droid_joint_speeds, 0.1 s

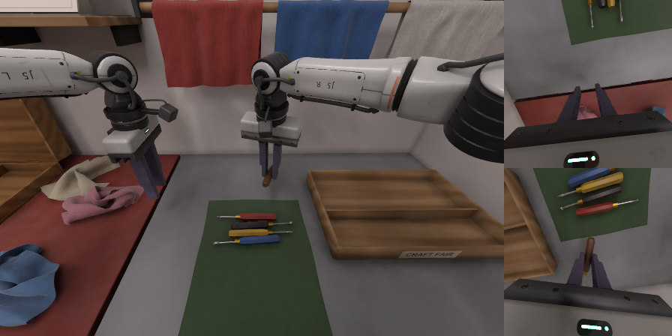R joints 107 7 -106 61 -76 84 -109, 585 -50 75, 13 -5 -99, 34 94 0, 18. L joints 121 36 -121 85 -65 81 -50, 519 234 81, 0 0 -100, -100 0 0, 36. Torso joints 209. Base. Camera 157 0 412, 80 0 -60, 0 -100 0

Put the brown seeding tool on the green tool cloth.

[0.11, 0.03, -0.03, 0.35, 0.02, 0.00, 0.92, 0.89, 0.00, 0.00, 0.00, 0.00, 0.00, 0.00, 0.00, 0.72, 0.000, 0.000, 0.000, 0.00]
